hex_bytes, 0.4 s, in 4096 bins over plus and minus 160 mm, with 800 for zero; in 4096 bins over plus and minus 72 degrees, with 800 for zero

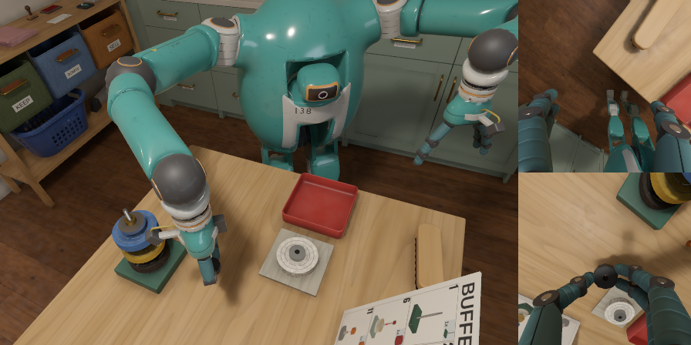R -135 570 332, 1 100 1, -21 -1 98, 26, tips 0 -22 145, 12 21 146, -12 22 146. L 380 540 569, 0 100 0, -98 0 -22, 126, tips 0 75 145, 12 -74 147, -12 -74 147. Base. Camera 690, -6 71 71, 100 8 0

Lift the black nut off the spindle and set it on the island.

805802B4C7F97FECE3E89800800800800800800800800800800800800800800800000800800800800800800800800800800800800
